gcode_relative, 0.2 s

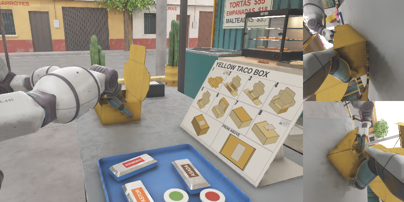R 696 -108 46, 60 10 -79, -2 99 11, 43, tips 22 28 153, 29 89 154, 6 94 154. L 708 123 57, 93 0 -36, 0 100 1, 0, tips 20 -48 152, 28 -65 155, 6 -65 154. Base. Camera 465 -1042 374, 33 90 -28, 94 -35 0

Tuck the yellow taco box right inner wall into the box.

T1 G91 G1 X4.6 Y-7.5 Z-10.2 A-4.1 B-2.6 C-0.3 S39.2
T1 M100 (thumb) 0.1 1.1 0.0
T1 M100 (index) -0.1 -1.7 0.0
T1 M100 (middle) 0.0 -1.4 0.5
